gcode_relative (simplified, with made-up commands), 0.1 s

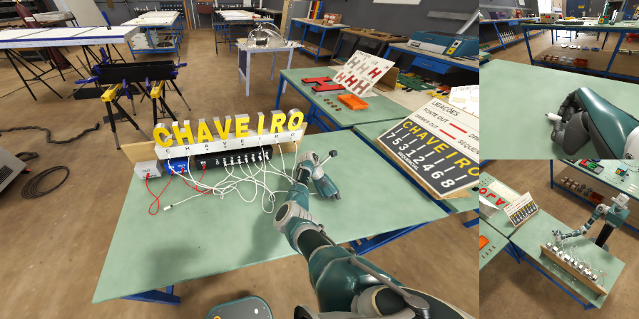R 452 -538 9, 3 -59 -81, -100 -4 -1, 0, tips 18 34 106, 19 56 108, 6 44 66, -9 40 59, -21 40 54. Base. Head -11 46. Camera 133 -21 666, 68 -14 -72, -20 -98 0

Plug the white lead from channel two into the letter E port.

G91 G1 X0.1 Y0.3 Z12.0 A-0.3 B0.2 C0.0 S0.0
M100 (thumb) -0.1 -1.0 0.0
M100 (index) 0.0 1.0 0.0
M100 (middle) 0.0 1.0 0.0
